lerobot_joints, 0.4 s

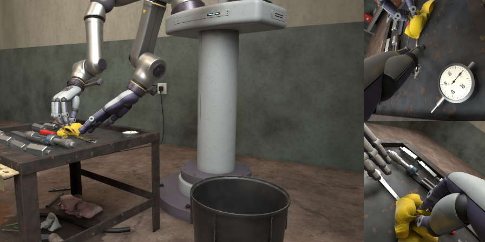R joints 25 97 74 -44 -31 -9, 564 -231 37, 9 16 -98, 90 41 14, 0, tips 18 45 136, 23 62 140, 6 60 139, -12 52 132. L joints -11 109 68 11 -26 -66, 503 -3 16, 18 22 -96, -58 81 8, 34, tips 61 -114 82, 34 -159 105, 5 -171 110, -22 -160 106. Camera 1004 777 211, -70 -70 -15, -70 71 0
{"right_j1.pos": 25.0, "right_j2.pos": 96.8, "right_j3.pos": 73.6, "right_j4.pos": -43.6, "right_j5.pos": -30.9, "right_j6.pos": -9.1, "right_grip.pos": 0, "right_thumb_x.pos": 17.5, "right_thumb_y.pos": 44.9, "right_thumb_z.pos": 136.2, "right_index_x.pos": 23.4, "right_index_y.pos": 62.4, "right_index_z.pos": 139.5, "right_middle_x.pos": 5.5, "right_middle_y.pos": 60.2, "right_middle_z.pos": 139.0, "right_ring_x.pos": -11.9, "right_ring_y.pos": 51.9, "right_ring_z.pos": 132.4, "left_j1.pos": -10.8, "left_j2.pos": 108.5, "left_j3.pos": 67.7, "left_j4.pos": 10.6, "left_j5.pos": -25.8, "left_j6.pos": -65.5, "left_grip.pos": 32, "left_thumb_x.pos": 60.8, "left_thumb_y.pos": -114.3, "left_thumb_z.pos": 81.6, "left_index_x.pos": 33.5, "left_index_y.pos": -158.9, "left_index_z.pos": 104.9, "left_middle_x.pos": 5.5, "left_middle_y.pos": -171.2, "left_middle_z.pos": 109.7, "left_ring_x.pos": -22.3, "left_ring_y.pos": -160.4, "left_ring_z.pos": 105.9}

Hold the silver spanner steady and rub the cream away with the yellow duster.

{"right_j1.pos": 25.0, "right_j2.pos": 96.8, "right_j3.pos": 73.5, "right_j4.pos": -43.7, "right_j5.pos": -30.9, "right_j6.pos": -9.0, "right_grip.pos": 1, "right_thumb_x.pos": 18.6, "right_thumb_y.pos": 60.7, "right_thumb_z.pos": 130.1, "right_index_x.pos": 22.4, "right_index_y.pos": 47.8, "right_index_z.pos": 133.4, "right_middle_x.pos": 5.5, "right_middle_y.pos": 52.0, "right_middle_z.pos": 135.1, "right_ring_x.pos": -11.8, "right_ring_y.pos": 51.6, "right_ring_z.pos": 132.2, "left_j1.pos": -11.1, "left_j2.pos": 111.0, "left_j3.pos": 62.1, "left_j4.pos": 12.6, "left_j5.pos": -22.3, "left_j6.pos": -67.7, "left_grip.pos": 32, "left_thumb_x.pos": 61.6, "left_thumb_y.pos": -114.2, "left_thumb_z.pos": 81.6, "left_index_x.pos": 33.5, "left_index_y.pos": -159.5, "left_index_z.pos": 104.2, "left_middle_x.pos": 5.5, "left_middle_y.pos": -171.0, "left_middle_z.pos": 109.3, "left_ring_x.pos": -22.5, "left_ring_y.pos": -160.0, "left_ring_z.pos": 105.7}
